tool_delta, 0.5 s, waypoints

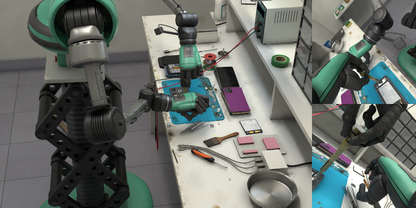R 151 1071 1443, 61 79 8, 78 -62 11, 16, tips 17 25 106, 17 68 107, 6 44 74, -10 41 66, -21 39 60. L 95 992 1528, 3 100 6, -3 -6 100, 5, tips 15 -38 124, 24 -57 125, 6 -58 125, -10 -41 57, -21 -41 52. Base. Camera 1888, -1 58 81, 100 1 0

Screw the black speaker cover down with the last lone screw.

R501500500t500499501i500500500m500500500r500500500l500500500 L506505499503499397495t501490497i499506498m500505498r499499499l500499499 B500500500
